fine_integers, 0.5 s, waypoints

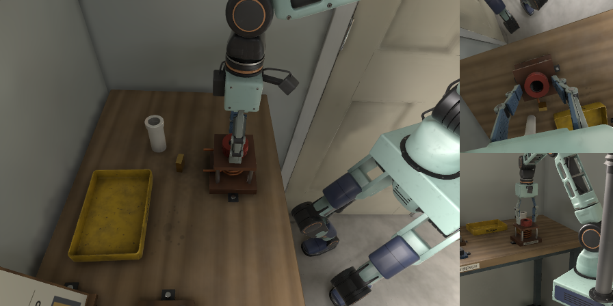R 506 -155 117, 0 0 -100, 38 93 0, 76. Camera 702 217 561, -29 -58 -76, -92 38 6
50578,-15490,11679,6025,30821,-60,7626

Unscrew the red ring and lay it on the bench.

50580,-15490,11679,5981,30816,-100,4623
